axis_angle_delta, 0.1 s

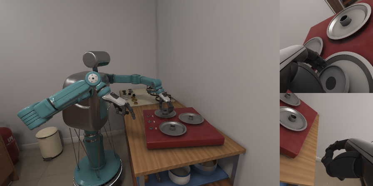R 403 -440 232, 0 0 -100, 99 -17 0, 0, tips 32 78 95, 29 110 121, 5 40 64. L 659 -54 98, 0 0 -100, -73 68 0, 71, tips 15 -3 125, 22 -89 126, 4 -89 125. Base. Camera 557 -1001 529, -9 95 -29, 100 8 -5

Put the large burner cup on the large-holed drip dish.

right position: 0.0 0.0 0.0; thumb: 0.0 0.0 0.0; index: 0.0 0.0 0.0; middle: 0.0 0.0 0.0
left position: -0.1 -0.1 0.0; gripper: 7.3; thumb: 0.0 0.0 0.0; index: 0.0 -0.2 0.0; middle: 0.0 -0.2 0.0
base: 0.0 0.0 0.0
